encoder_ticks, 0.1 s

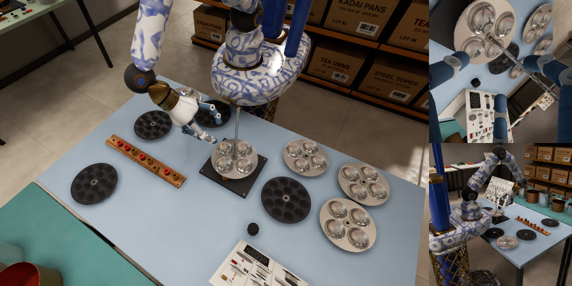R joints 12 35 6 107 34 66 -139, 440 91 976, -27 60 -75, -25 71 66, 68, tips 0 -49 147, 34 19 147, -33 19 147. Torso joints 585. Base. Camera 783 338 1515, -48 -33 -82, -53 85 -3
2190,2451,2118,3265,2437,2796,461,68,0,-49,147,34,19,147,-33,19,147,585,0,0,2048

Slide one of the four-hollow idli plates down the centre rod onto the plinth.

2221,2539,2129,3206,2437,2833,412,47,0,-38,147,23,13,147,-22,13,147,585,0,0,2048
